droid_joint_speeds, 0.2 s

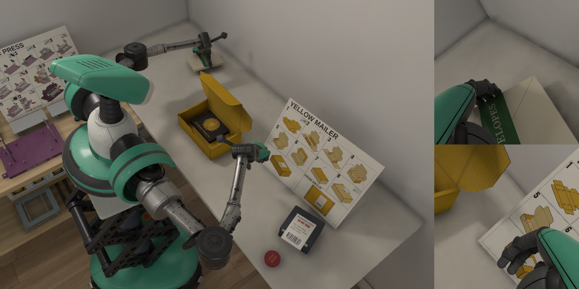R joints 77 84 -69 130 72 -57 28, 450 -241 933, -1 0 -100, 93 38 -1, 32, tips 14 23 124, 24 70 126, 6 70 125, -10 40 66, -21 38 59. L joints 85 38 -81 46 46 -76 98, 682 451 841, 14 -7 -99, -18 -98 4, 96, tips 10 8 123, 21 -119 116, 4 -120 118, -12 -120 113, -28 -114 95. Torso joints 221. Base. Camera -84 -833 2061, 33 52 -79, 84 -55 -1

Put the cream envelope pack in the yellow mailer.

[0.01, 0.02, 0.01, 0.03, 0.00, -0.01, 0.01, 0.67, 0.000, 0.000, 0.000, 0.000, 0.000, 0.000, 0.000, 0.000, 0.000, 0.000, 0.000, 0.000, 0.000, 0.000, 0.000, 0.07, 0.64, -0.28, 1.30, 0.13, -0.37, 0.58, 0.00, 0.000, 0.000, 0.000, 0.000, 0.000, 0.000, 0.000, 0.000, 0.000, 0.000, 0.000, 0.000, 0.000, 0.000, 0.000, -0.003, 0.000, 0.000, 0.00]
